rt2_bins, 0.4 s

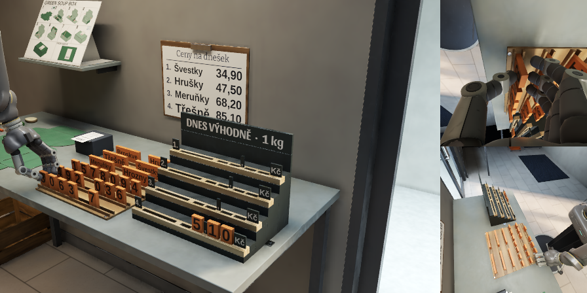R 369 172 913, 25 -25 -94, 94 29 17, 20, tips 0 -6 173, 30 37 178, 0 37 178, -30 37 178. Camera -56 -1275 1517, 61 71 -34, 76 -65 0

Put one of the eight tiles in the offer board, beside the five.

0 128 128 128 128 128 128 235 128 133 126 128 128 128 128 126 129 128 128 128
